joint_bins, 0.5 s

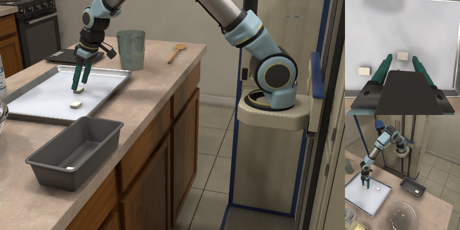R joints 74 38 -28 95 33 33 -28, 128 -777 39, -1 -35 -94, -100 1 0, 58. Torso joints 655. Camera 1266 -95 522, -87 -26 -43, -29 96 0

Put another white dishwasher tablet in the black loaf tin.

128 135 128 125 135 125 123 184 128
